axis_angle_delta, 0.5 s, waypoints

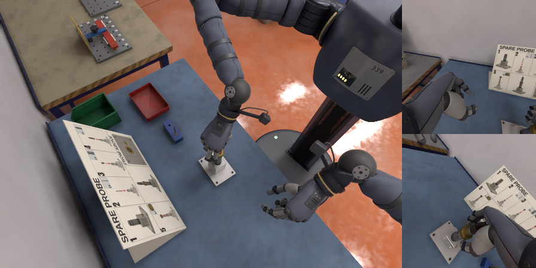R 508 -149 963, -1 0 -100, 97 25 -1, 37, tips 15 21 124, 23 73 125, 7 73 125, -10 41 66, -21 39 60. L 533 65 1055, 25 -56 -79, -92 -40 0, 15, tips 15 -26 125, 15 -67 125, 6 -44 75, -10 -40 66, -21 -39 60. Base. Camera 768 80 1723, -30 -37 -88, -76 65 -1

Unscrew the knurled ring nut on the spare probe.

right position: 0.1 0.2 -0.1; rotation: -0.01 0.00 -1.00 63.0; gripper: 3.7; thumb: 0.0 0.0 0.0; ring: 0.0 0.0 0.0; little: 0.0 0.0 0.0
left position: 0.0 0.1 0.0; rotation: -0.93 0.36 0.03 0.1; gripper: 1.4; thumb: 0.0 -0.1 -0.1; index: -0.1 0.0 0.0; middle: 0.0 0.0 0.0; ring: -0.1 0.0 0.0; little: 0.0 0.0 0.0
base: 0.0 0.0 0.0
